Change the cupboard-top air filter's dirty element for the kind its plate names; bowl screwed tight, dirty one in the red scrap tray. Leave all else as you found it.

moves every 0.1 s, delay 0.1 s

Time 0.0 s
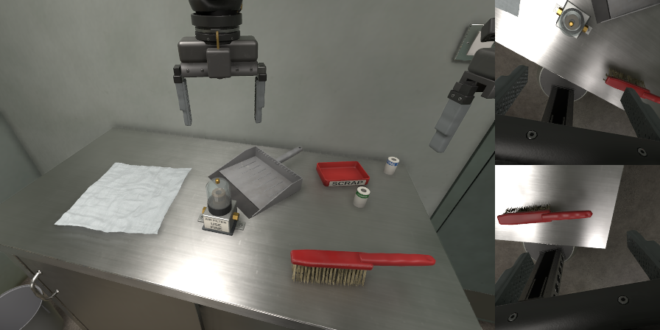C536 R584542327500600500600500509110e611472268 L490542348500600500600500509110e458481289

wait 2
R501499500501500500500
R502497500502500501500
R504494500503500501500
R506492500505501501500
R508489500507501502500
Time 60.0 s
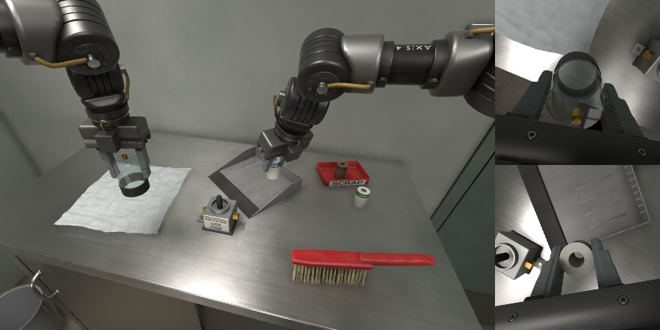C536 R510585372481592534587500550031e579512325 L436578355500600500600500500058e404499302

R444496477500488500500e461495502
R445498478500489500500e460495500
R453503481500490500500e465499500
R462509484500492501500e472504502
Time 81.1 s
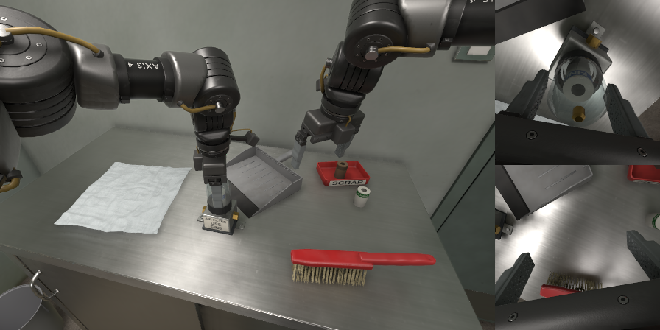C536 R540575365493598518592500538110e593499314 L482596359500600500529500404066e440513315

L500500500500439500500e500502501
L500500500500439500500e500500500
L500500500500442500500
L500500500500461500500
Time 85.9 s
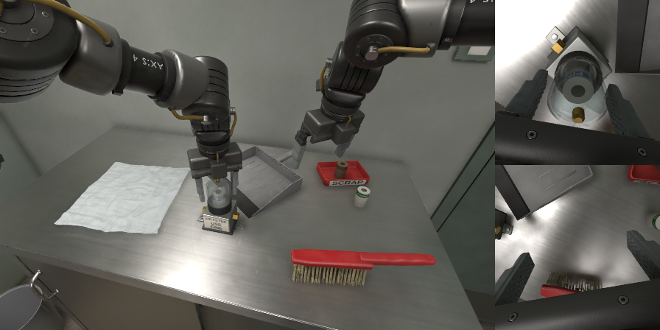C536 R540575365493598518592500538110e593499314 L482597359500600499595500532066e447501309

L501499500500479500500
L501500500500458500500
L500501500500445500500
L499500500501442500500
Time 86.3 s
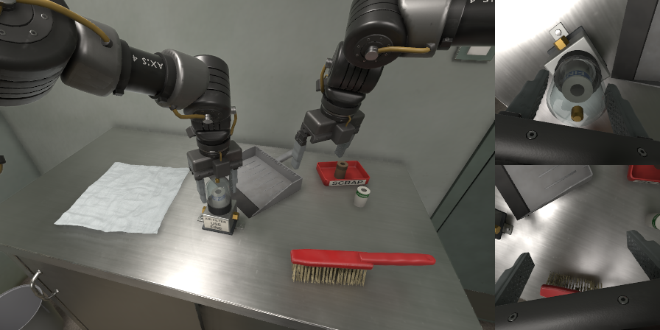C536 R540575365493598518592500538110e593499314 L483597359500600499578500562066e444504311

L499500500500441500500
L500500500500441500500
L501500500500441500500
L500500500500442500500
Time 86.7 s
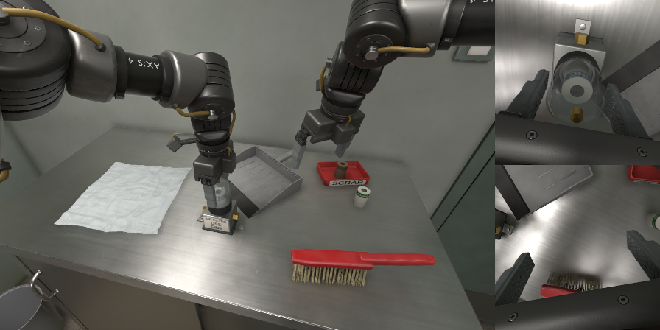C536 R540575365493598518592500538110e593499314 L483597359500600500520500598066e442508313

L500500500500442500500
L499500500500442500500
L500500499500441500500e498507504
L500500500500442500500e500501501
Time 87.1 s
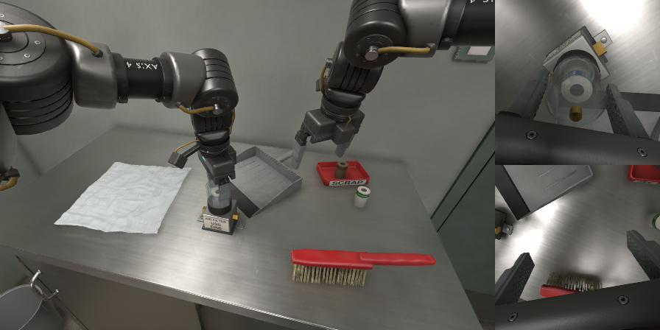C536 R540575365493598518592500538110e593499314 L483597359501600500438500578066e439513316

L501499500500441500500
L500499500500441500500e501499500
L500500499500442500500e501499500
L499500500500441500500e502497499
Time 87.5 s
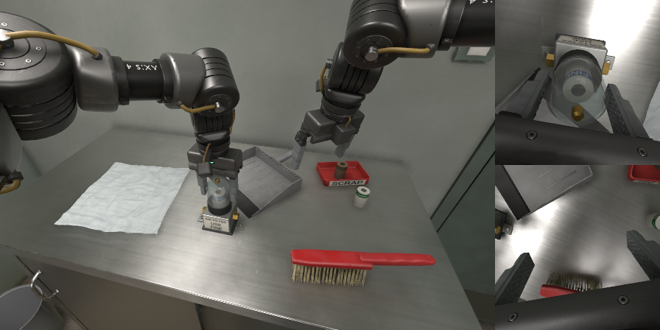C536 R540575365493598518592500538110e593499314 L483597359501600500402501521066e439514316

L500500499500442500500e502498499
L500500500500445500500
L500500499500463500500
L500500500500483500500
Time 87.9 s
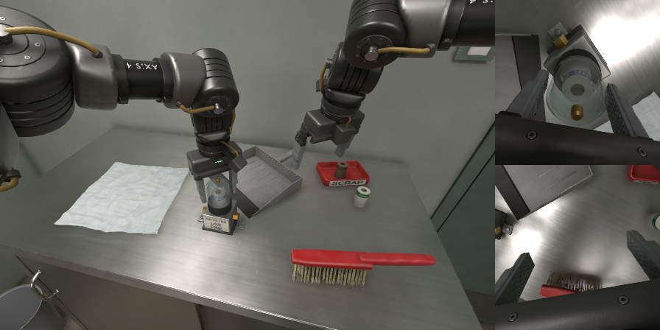C536 R540575365493598518592500538110e593499314 L483597359500600500419500441066e439514316

hold
L500500500500500500492
hold
hold
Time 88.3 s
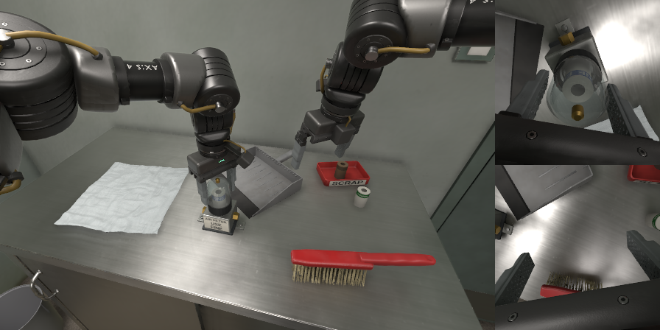C536 R540575365493598518592500538110e593499314 L483597359500600500424500435059e439514316

L500500500500500500492
hold
hold
L500500500500504500500
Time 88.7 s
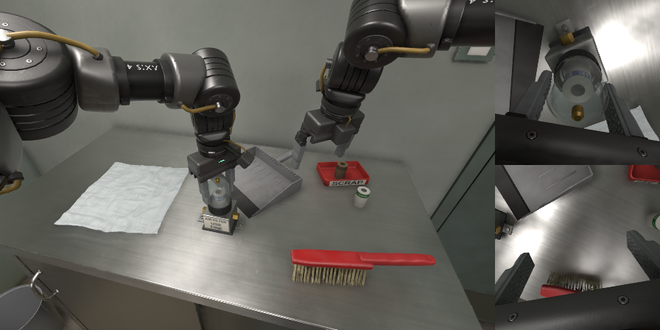C536 R540575365493598518592500538110e593499314 L483597359500600500424500435058e439514316

L500500500500521500500
L500500500500540500500
L500500499500552500500
L500500499500555500500e506485493
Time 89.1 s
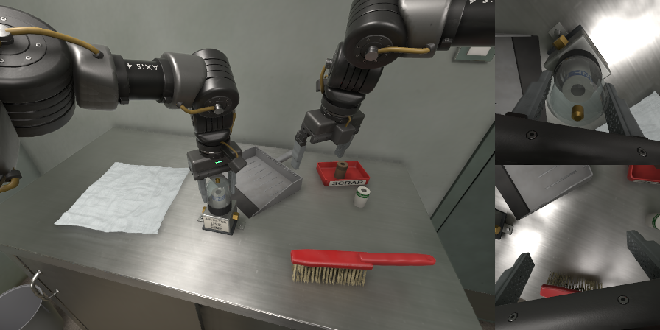C536 R540575365493598518592500538110e593499314 L483597359500600500404500473058e440512315

L500500499500556500500
L500500499500556500500
L499500499500556500500
L499500499500555500500
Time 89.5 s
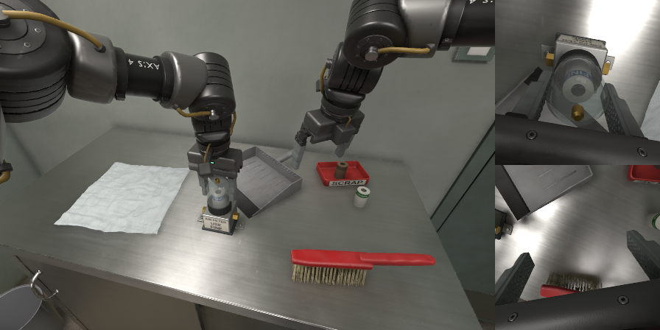C536 R540575365493598518592500538110e593499314 L483597359500600500411500546058e442506312

L499500499500556500500e503495497
L499500500500556500500e500500500
L499500500500555500500e498503502
L499500500500556500500
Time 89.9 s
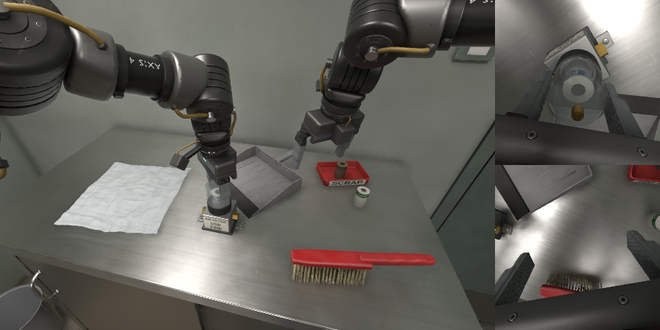C536 R540575365493598518592500538110e593499314 L483597359500600500466500594058e443506312

L498500500500556500500e500499499
L498500500500555500500e499501500
L498500500500547500500
L498500500500538500500e500500500
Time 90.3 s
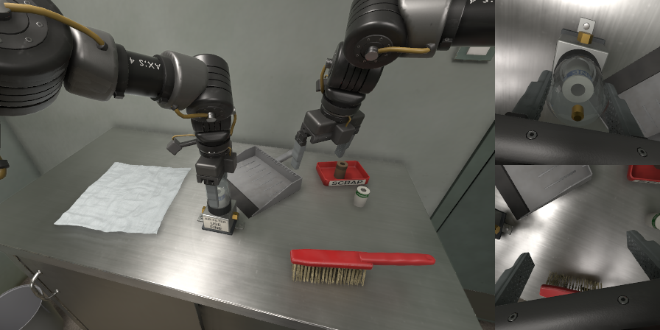C536 R540575365493598518592500538110e593499314 L483597359500600500536500593058e443505311

L498500501500528500500e499502501
L499500501500520500500
L500500500500516500500
L501500499500515500500
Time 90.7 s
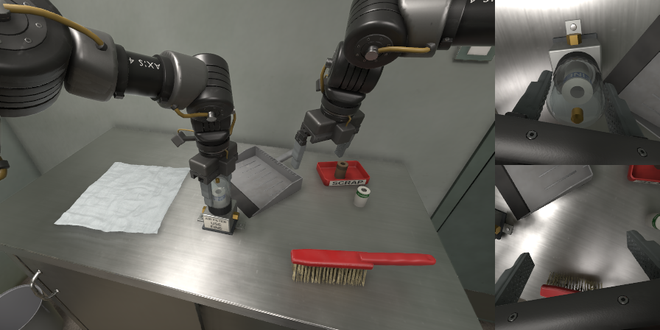C536 R540575365493598518592500538110e593499314 L482597359500600500556500583059e443506312

L501500499
hold
hold
L500500499500506500513
hold
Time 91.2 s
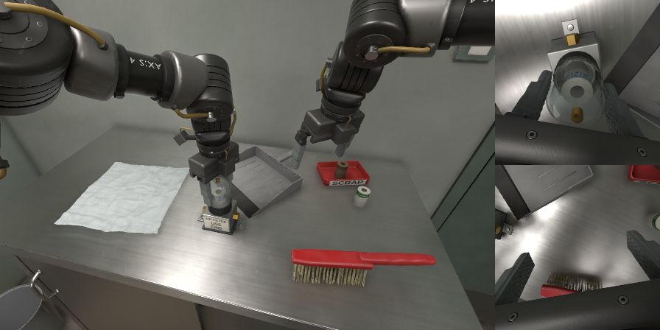C536 R540575365493598518592500538110e593499314 L483597359500600500562500579059e443505311

hold
hold
L499498500500502500538
L500494500
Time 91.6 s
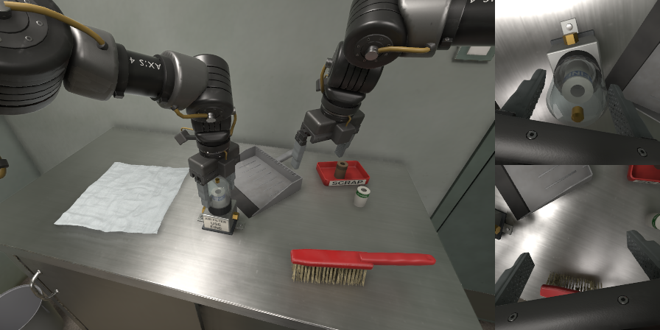C536 R540575365493598518592500538110e593499314 L483597359500600500565500576086e444505311

L500487500
L500474500
L498462500
L488456499
